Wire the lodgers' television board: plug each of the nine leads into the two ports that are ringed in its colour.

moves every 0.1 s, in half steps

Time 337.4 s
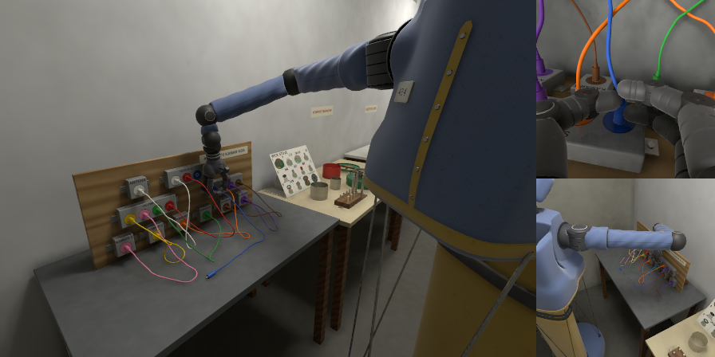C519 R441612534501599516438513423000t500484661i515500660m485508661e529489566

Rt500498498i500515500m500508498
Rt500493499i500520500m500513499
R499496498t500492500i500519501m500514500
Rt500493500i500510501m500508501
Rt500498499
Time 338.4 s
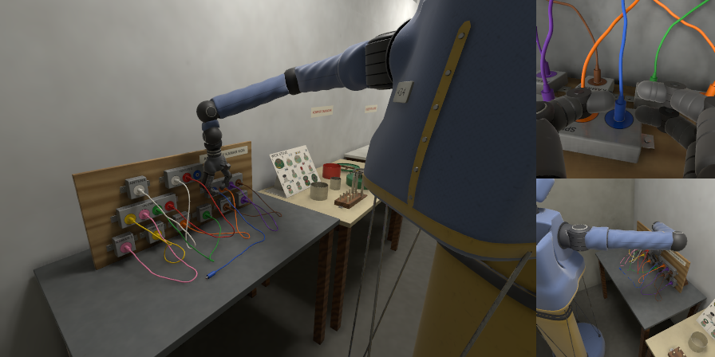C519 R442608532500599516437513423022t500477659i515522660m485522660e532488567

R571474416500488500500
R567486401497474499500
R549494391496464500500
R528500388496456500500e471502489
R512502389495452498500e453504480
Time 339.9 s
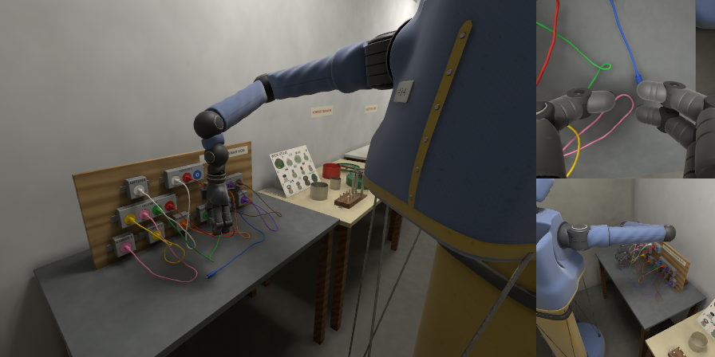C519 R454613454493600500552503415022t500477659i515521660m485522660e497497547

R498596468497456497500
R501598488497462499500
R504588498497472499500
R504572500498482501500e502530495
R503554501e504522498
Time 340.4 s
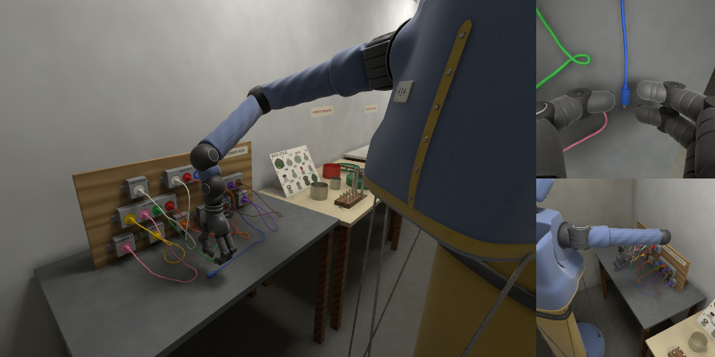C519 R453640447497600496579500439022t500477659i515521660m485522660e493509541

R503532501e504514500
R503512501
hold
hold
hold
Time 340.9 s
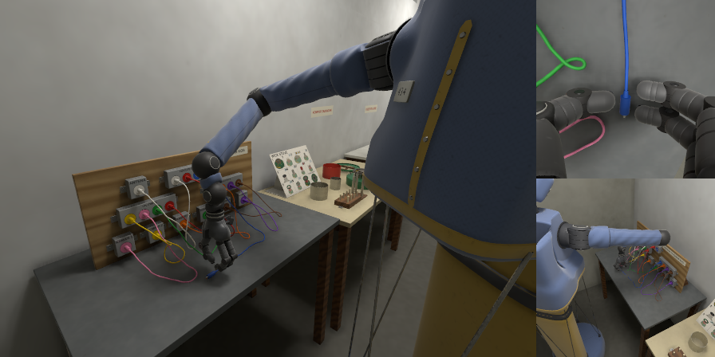C519 R453644447496600496579500439022t500477659i515521660m485522660e493510540

hold
R499510494
R498522492500502500500
R498528492
R499524494
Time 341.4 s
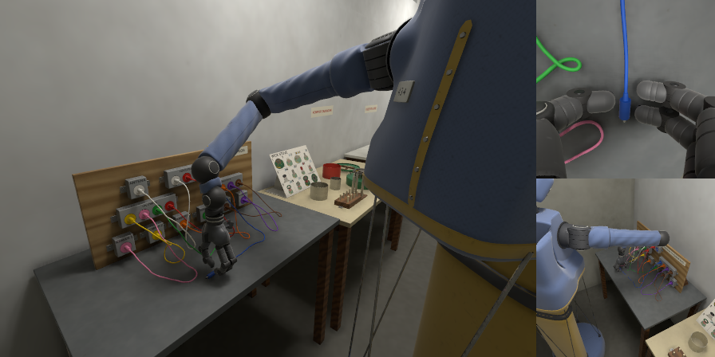C519 R453648446496600496579500438022t500477659i515521660m485522660e492513539

R499518494
R500514496
hold
R502500499
Ri500501501
hold
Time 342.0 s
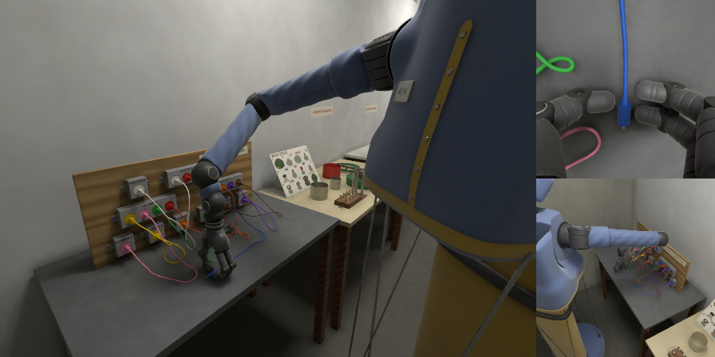C519 R452652445496600495579500438021t500477658i515521659m485522660e491515537

Rt500504500i500497501m500496500
Rt500505500i500496501m500495500
hold
Rt500503500i500496501m500495500
Rt500503500i500496501m500495500
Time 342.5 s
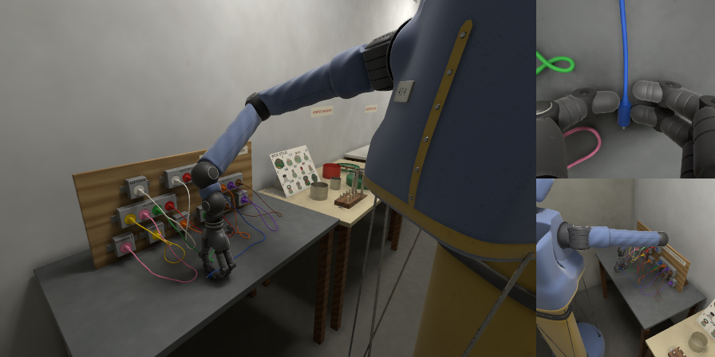C519 R452652445496600495579500438011t500482658i515516659m485516660e491515537

Ri500496501m500495500
Rt500503500i500496501m500495500
Rt500498500i500496501m500501500
Ri500496501
Ri500496500
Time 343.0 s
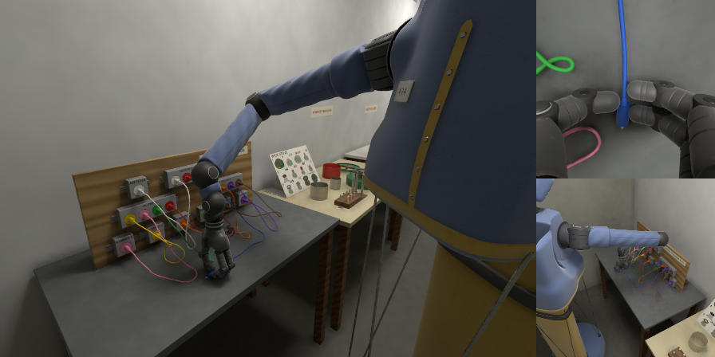C519 R452652445496600495579500438007t500482658i515511659m485515660e491515537

Rt500501500i500501501m500499500
Rt500504498i500499499m500496498
R502496499t500505498
R502480499t500503499m500497499
R502458499500502500500
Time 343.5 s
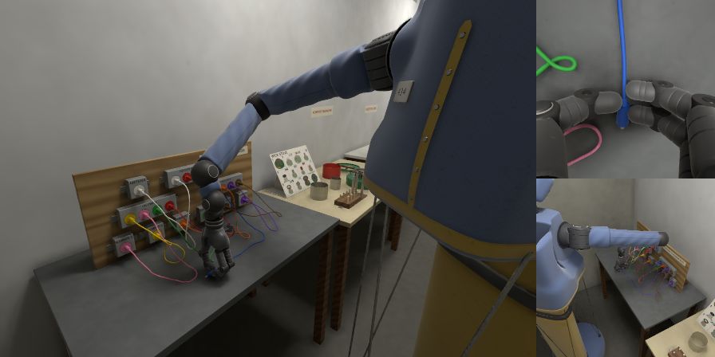C519 R452650446496600495579500438004t500484658i515509659m485513660e492514538

R503432503500508500500t500503499i500499500m500497499
R505414511497516499500i500498500m500496499e520458528
R505406526497528497500t500504499e532450540
R508410541497536497500t500504498i500497499m500495498e543450546
R510416550497542497500t500505498m500495498
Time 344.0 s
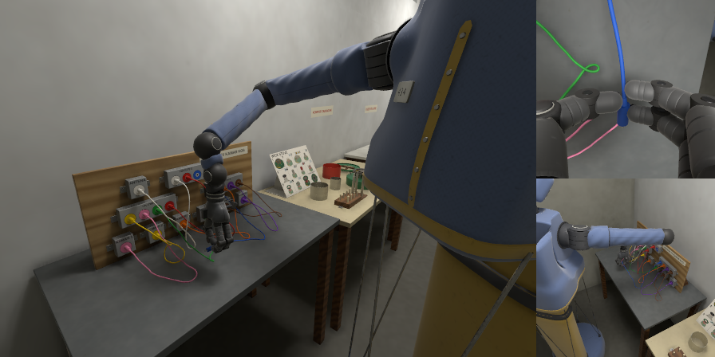C519 R453630451496600494565498424003t500485658i515508659m485513660e499503547

R510420555495544498500t500506497i500496498m500494497
R513426556494546496500
R510430555495548498500t500507496i500496498m500493497
R510432555495550498500i500496498
R509432558495550498500t500508496i500496498m500492497
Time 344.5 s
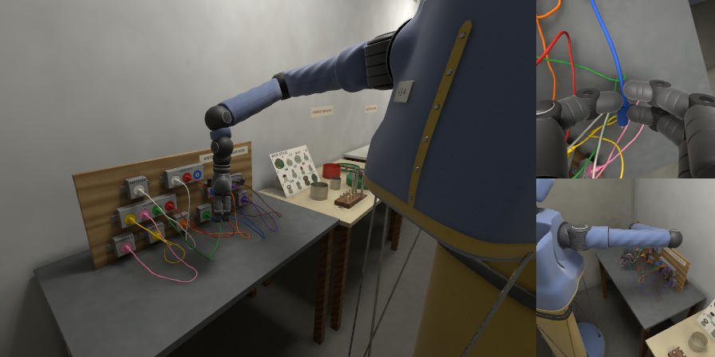C519 R456608468493599490522492403001t500485658i515506659m485513660e518494560

R509434558496550500500i500496498
R505434557494550501500t500509495i500495498m500491496
R500434557495550503500t500510494
R495434560496550502500i500494497m500490496
R487438561496548502500t500511494
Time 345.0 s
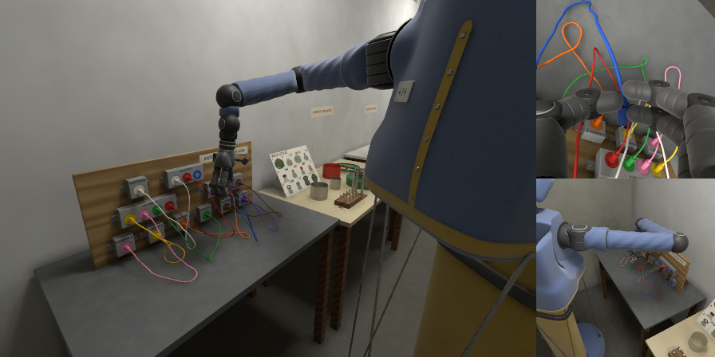C519 R456593483487599489480487403001t500486659i515506659m485512660e537486569

R474442563496546502500
R458448561497544503500t500512493i500493496m500489495
R446460565497542503500
R442478571497538503500t500513491i500492495m500487494
R445496576500530504500
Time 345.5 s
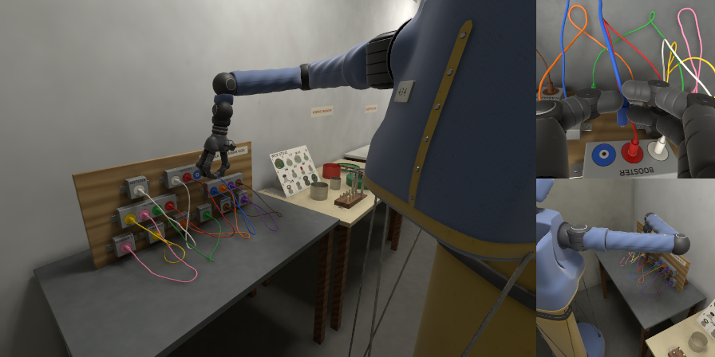C519 R444582502481598492443482420000t500486659i515505659m485512660e545484572

R450512569502518504500
R455520556t500515491i500491495
R465522538501500502500t500515490m500486493
R473516523
R489506510t500516489i500490494m500485493
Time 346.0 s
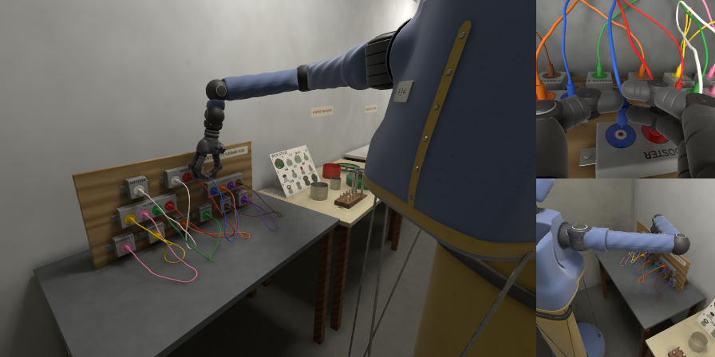C519 R432587516479598493437481424000t500486660i515505659m485512660e544485572

R498498501
Rt500517488i500490493m500484492
hold
Rt500519487i500489492m500484492
hold
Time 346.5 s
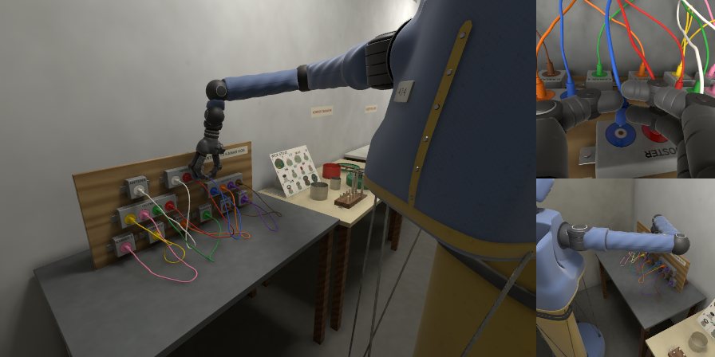C519 R432587516479598494438481424000t500486660i515504659m485511660e544485572

R500498500
R496496502501498502500t500520486i500488492m500483491
R495496503503498503500
R495496504t500521485i500487492m500482491
R495496504
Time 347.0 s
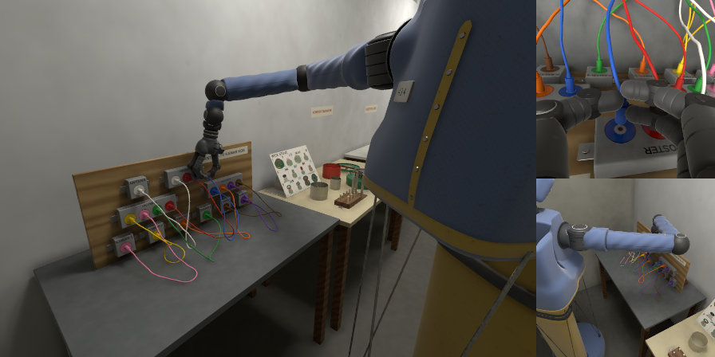C519 R430587518478597495438482423000t500486660i515504659m485511660e543485571

R495496504t500522484i500486491m500481490
R494496505e496494500
R492496506t500523483i500486490m500480490
R487496510501500502500
R484498514t500524482m500480489
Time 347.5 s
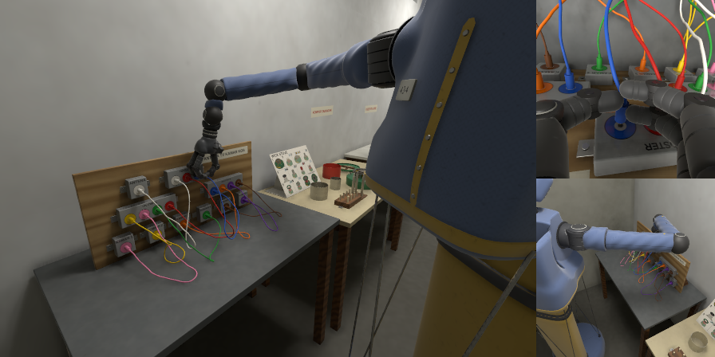C519 R429587518478597495439482423000t500486661i515503659m485511660e542484571

R481498516
R479500516t500525481i500485489m500479488
R480500518
hold
R484500512
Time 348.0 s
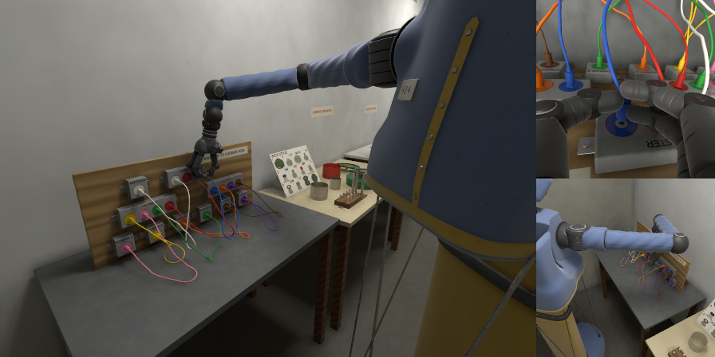C519 R429587519477597495439482423000t500486660i515503659m485512661e542484571

R489500505
R496500500
R501496497
hold
hold
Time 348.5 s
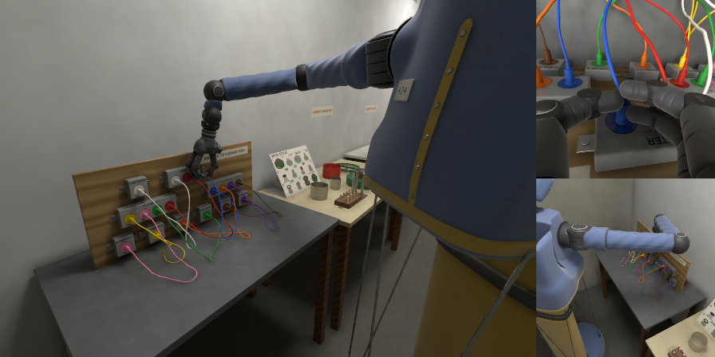C519 R428587520477597495439482423000t500486660i515503659m485512661e542484571

hold
hold
hold
Rm500478487
Rt500522484i500488491m500481489
Rt500509492i500501496m500493494
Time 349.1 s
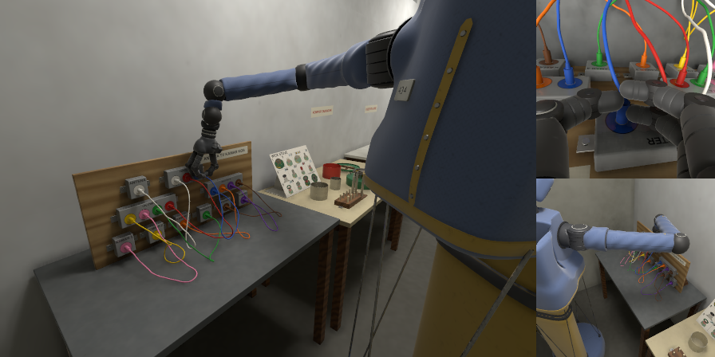C519 R428587520477597495439482423000t500486660i515503659m485512661e542484571

Rt500495499i500514500m500506499
Rt500490500i500517500m500510499
Rt500489501i500516501m500511501
Rt500493500i500509501m500507501
Rt500498499i500503501m500502501
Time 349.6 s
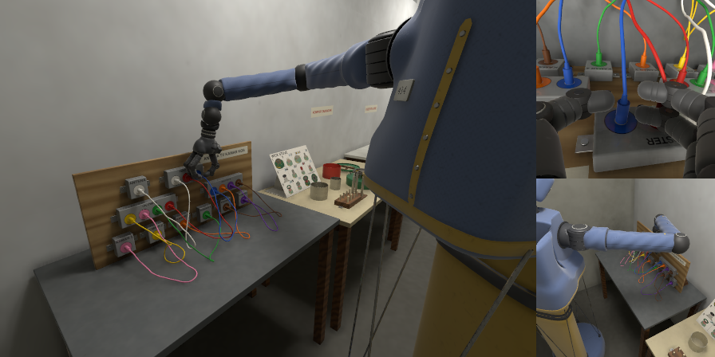C519 R427587520477597495439482423023t500476659i515522660m485522660e542484571

Rt500501499
R513484494i500499500m500499500
R525466486
R554460473
R586466458
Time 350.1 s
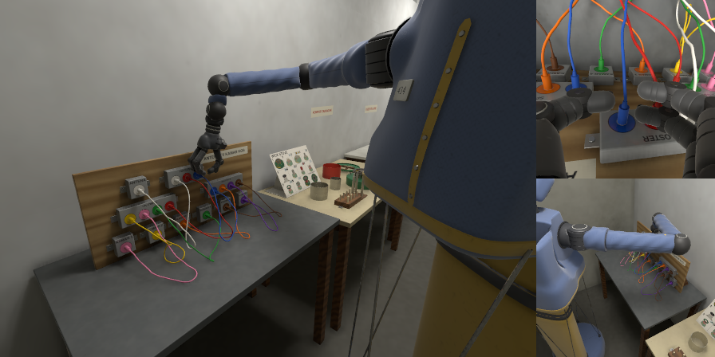C519 R435581516477597495439482423022t500477659i515522660m485522660e546483572

R611480473501500497500
R621494508502500495500e593492521
R625510537501502493500
R623520551500502491500
R621524556502502490500
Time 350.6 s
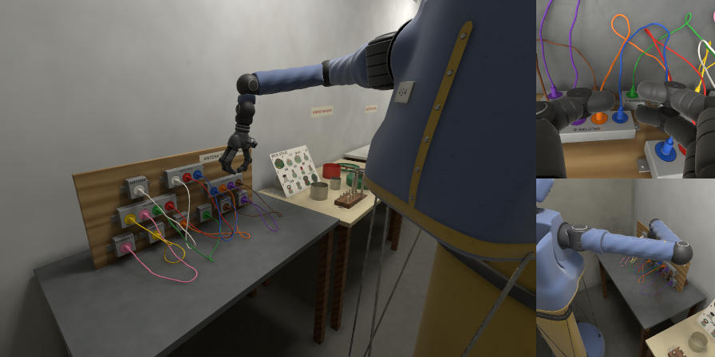C519 R464582520480598497437485424022t500477658i515522660m485521660e571479577

R618528555504502489500
R616528556504502489500e606504501
R616528556505502491500e610512495
R625532561505502491500e619498491
R625532561504502489500e609484487
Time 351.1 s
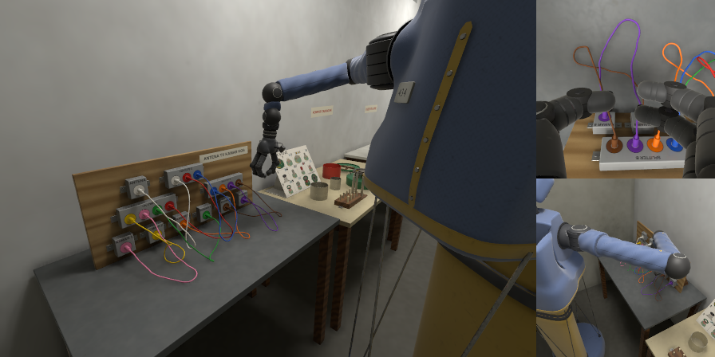C519 R499592538489599501435494424022t500477659i515522660m485521660e601477576

R616530556504502489500e594476485
R611532554505502491500e593476481
R600530550e587476478
R588530543502502495500e572484480
R563528531e546494485
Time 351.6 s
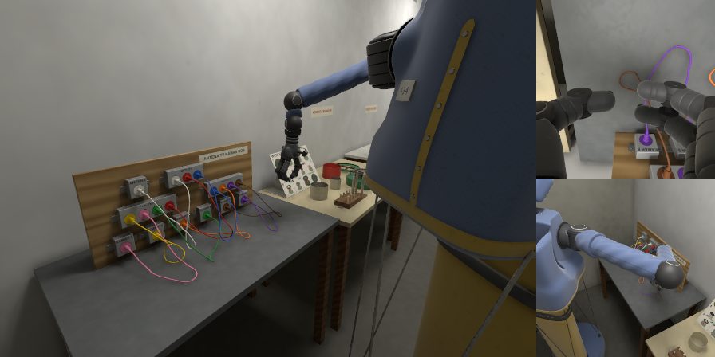C519 R526601551495600504433499425022t500477659i515522660m485521660e625471571

R536532516502500499500e521502493
R517524508
R503508501
hold
hold
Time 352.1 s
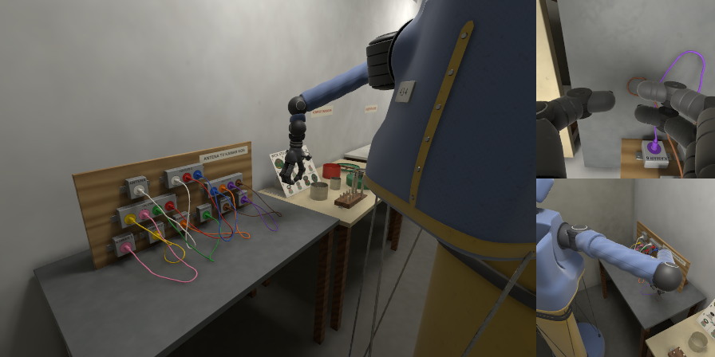C519 R529605553495600504434500425022t500477659i515522660m485521660e628471570

hold
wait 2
R497498499
hold
R498498496
hold
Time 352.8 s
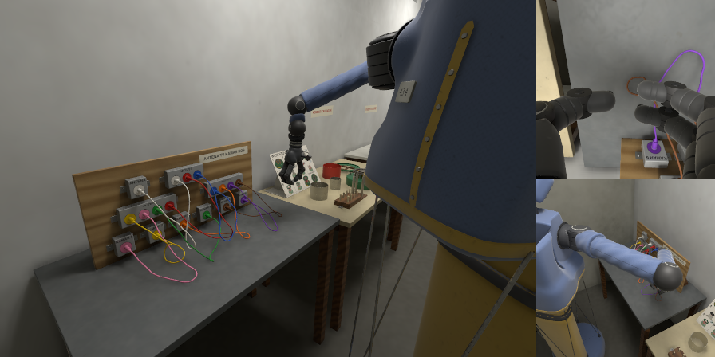C519 R529605553495600504434500425022t500477659i515522660m485521660e628471570

hold
R481490482
R458484467
R432478448e424518522
R410474434e397524526
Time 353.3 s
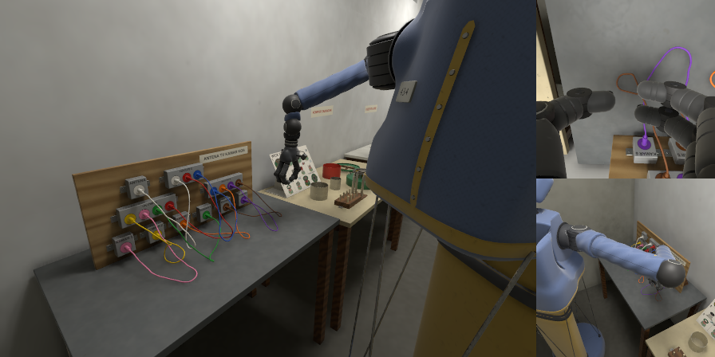C519 R521603547495600504433500425022t500477659i515522660m485521660e619473573

R399470424e379524525
R397468420499500498500e371526520
R397468420e367526513
R395466421e364522506
R397466420e363522499
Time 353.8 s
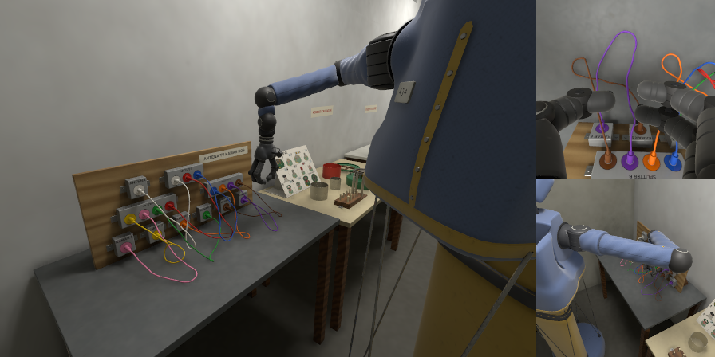C519 R493595527496600504433500425022t500477659i515522660m485521660e584479577

R397466420
R399468421
R403466424
R420472436
R440478451
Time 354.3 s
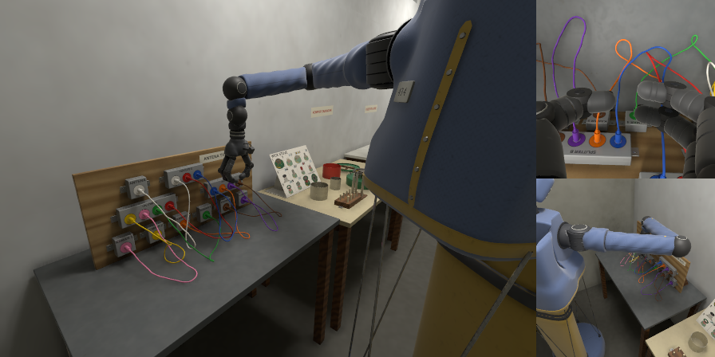C519 R466587507496600504433500425022t500477659i515522660m485521660e548484573

R450480459500500500500
R447480456
R425476442
R406470426
R393464417
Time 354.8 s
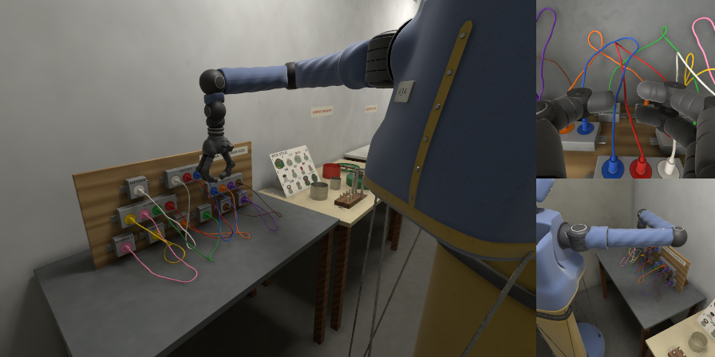C519 R447581493496600503433500425022t500477659i515522660m485521660e524482564

R393466417e385450437
R399468421e394452432
R400466423e403468433
R403468424e407478428
R407474428e414458423
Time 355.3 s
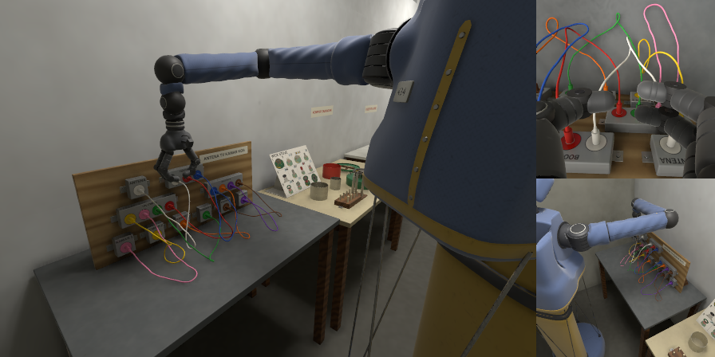C519 R418573473497600504433501426022t500477659i515522660m485521660e494471545

R417478435e424436421
R429482442e440426427
R453496460e459446444
R473510479e474470463
R481516502e488490484
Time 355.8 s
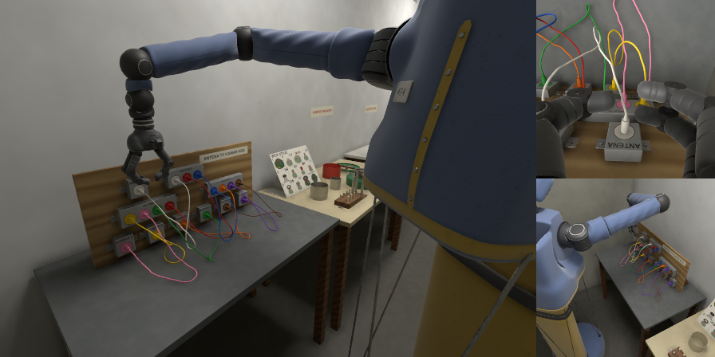C519 R401572460497600504433501426022t500477659i515522660m485521660e479455528

R478516519498500501500
R468522530
R459528535
R459526535
R463520530
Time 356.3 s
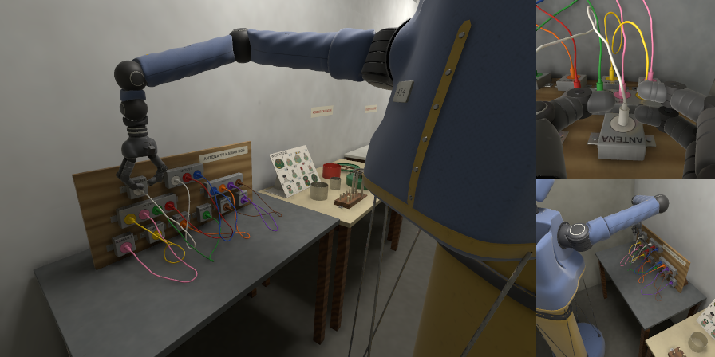C519 R391579468497600503433500426022t500477659i515522660m485521660e477458525

R474516525
R484510518
R493502508
hold
hold
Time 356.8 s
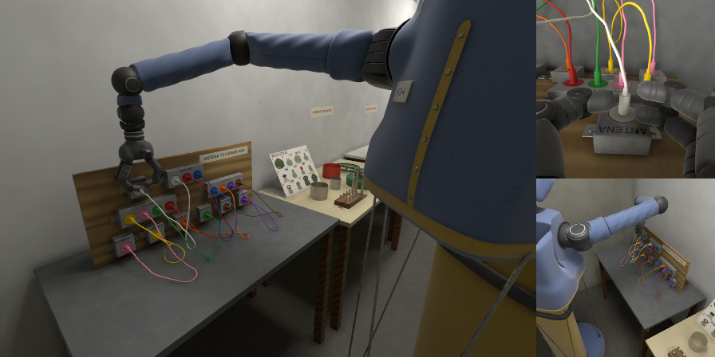C519 R386582472497600503433500426022t500477659i515522660m485521660e476460525

R504498498
hold
hold
R505496497e499498498
R506496499
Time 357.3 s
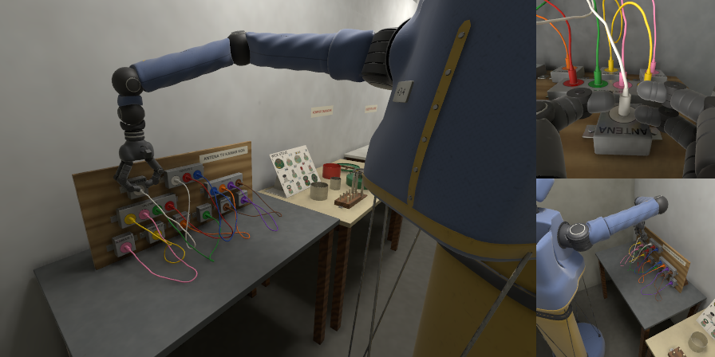C519 R386582473497600503433500426022t500477659i515522660m485521660e476460525

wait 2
R503496497
hold
R503500497
R501506497
R500512496
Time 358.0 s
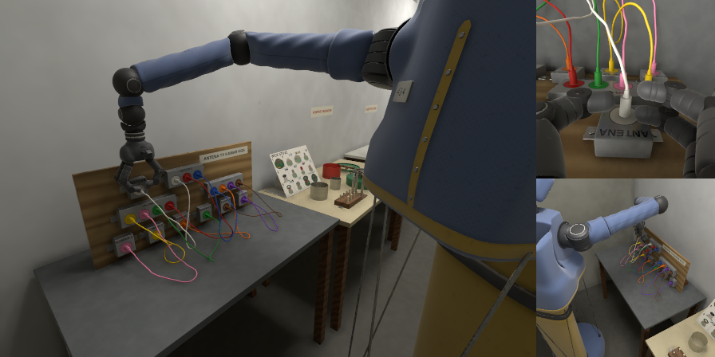C519 R387582472497600503433500426022t500477659i515522660m485521660e476460525

R500516496
R500516496
R501514497
R504508498
hold
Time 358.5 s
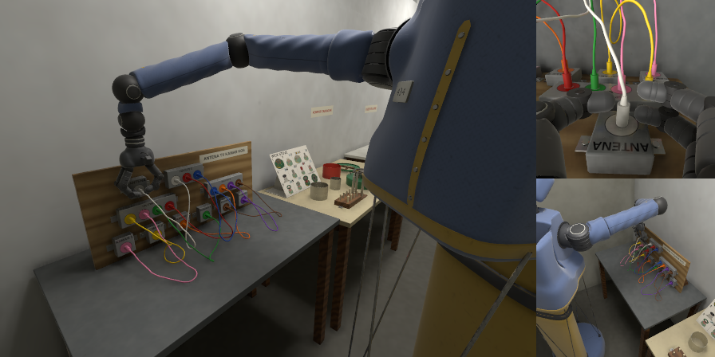C519 R386587472497600503433500426022t500477659i515522660m485521660e475463524

hold
hold
hold
Rt500504500i500496500m500496500
Ri500495500m500495500
Rt500504500i500495500m500495500
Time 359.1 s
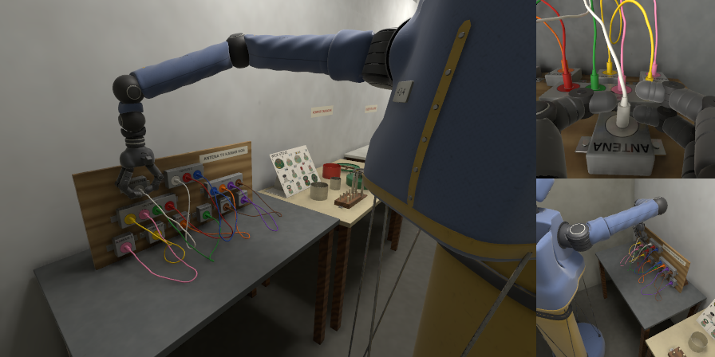C519 R386587472497600503433500426018t500479659i515520660m485520660e475463524

Rt500503500i500495500m500495500
Rt500503500i500495500m500495500
Rt500503500i500495500m500495500
Rt500504500i500495500m500500499
Rt500499500i500495500m500501499
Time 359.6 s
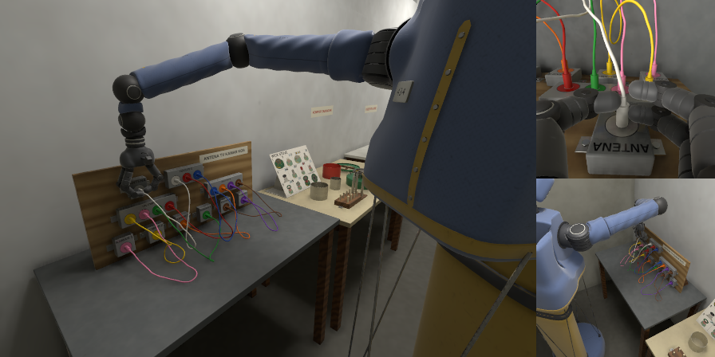C519 R386587472497600503433500425006t500484659i515512660m485514661e475463524

Ri500495500
Rt500503498i500498499m500495499
Rt500510494i500495496m500490496
Rt500512494i500495496m500490496
R502496499501498502500i500495497m500490496
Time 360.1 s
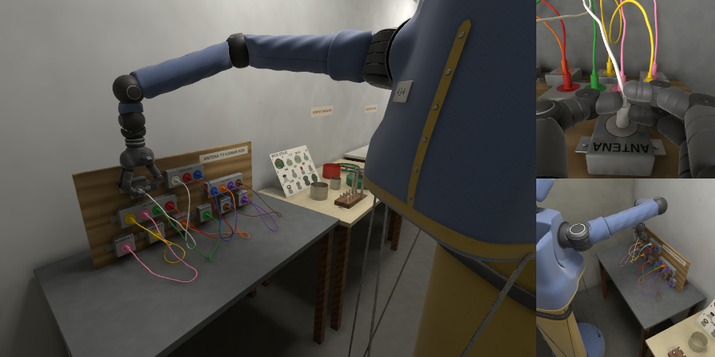C519 R386587472497600503433500425001t500486658i515506658m485513660e475463524

R502494499503496503500
R502494499505496506500t500511494i500494497m500488495
R500494500506496508500t500513492i500493496m500487494
R501494502505496506500t500515491i500492496m500486493
Rt500517489i500490494m500484491
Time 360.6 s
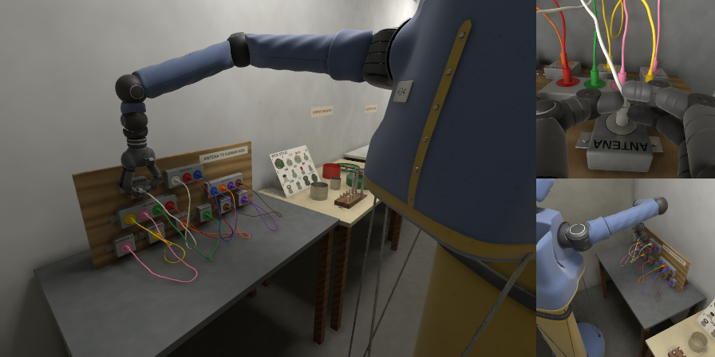C519 R386587472492599507436500423000t500487659i515505658m485513660e475462525

Rt500519487i500489493m500482490
R500496500t500521485i500487492m500480489
Rt500523483i500486491m500478487
hold
R495498504i500486491m500478488
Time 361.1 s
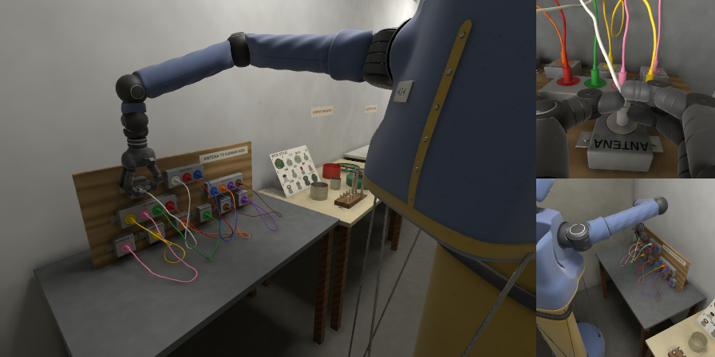C519 R386587472492599507436500423000t500487659i515504658m485513660e475462525

R493498508
R487496510
R484498514i500486491
hold
hold
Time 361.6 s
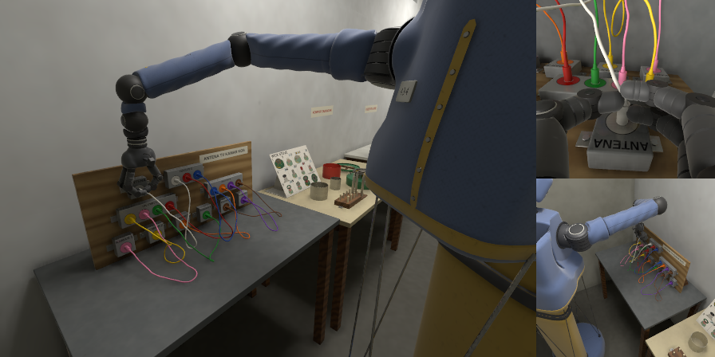C519 R386587473491599508437500423000t500487659i515504658m485512660e475462524

R491498509
R497498503
R498496501e498494496
hold
hold
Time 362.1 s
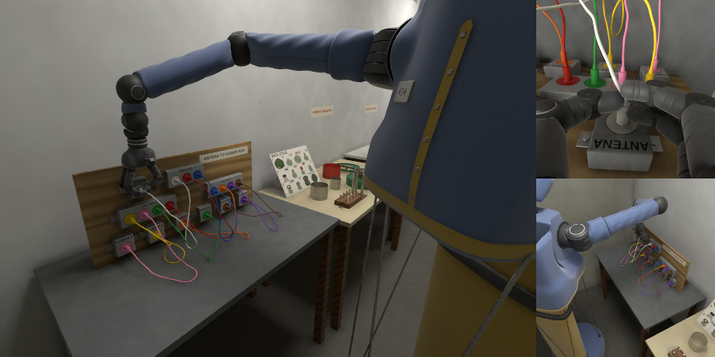C519 R386587473491599508436500423000t500487659i515503658m485512660e475461525

Rt500523483
Rt500516488i500493495m500486492
Rt500502495i500507499m500499497
Rt500492500i500517502m500508500
Rt500490500i500518502m500510500
Rt500490501m500510501
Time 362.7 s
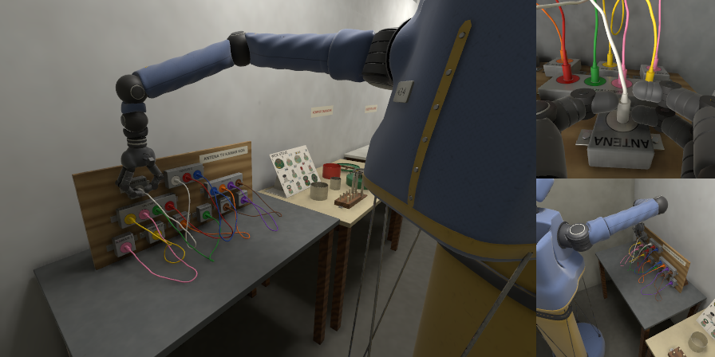C519 R385587473491599507436500423014t500481659i515517659m485518660e475461525

R504498498t500495500i500505501m500504500
Rt500499500
R506492495t500501500m500499500
R513476490
R526462479
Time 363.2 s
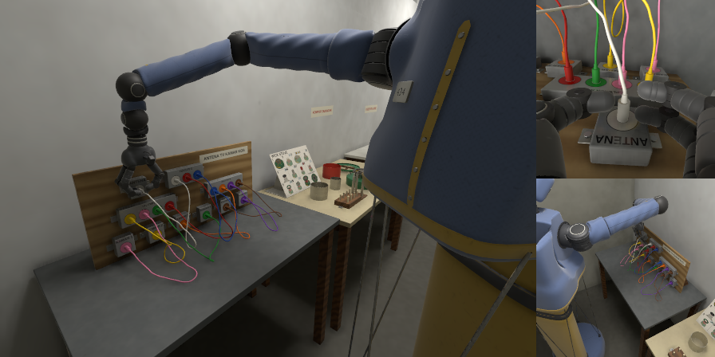C519 R386585472491599507436500423022t500477659i515522660m485522660e476460525

R552460460
R580468443
R601480442e516492517
R618492454498502496500e526496528
R625502466497504495500e532504536
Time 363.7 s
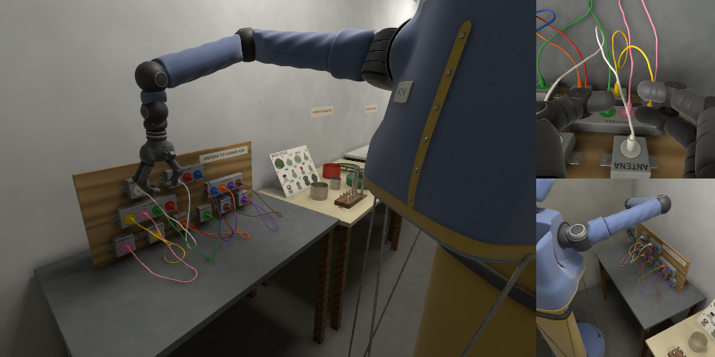C519 R411579460491599507436500424022t500477659i515522660m485521660e482457531

R626508473495504494500e533514538
R622508474e533514538
R619510476497502495500e528516531
R606514477497502495500e523518525
R586516482497502495500e519516522
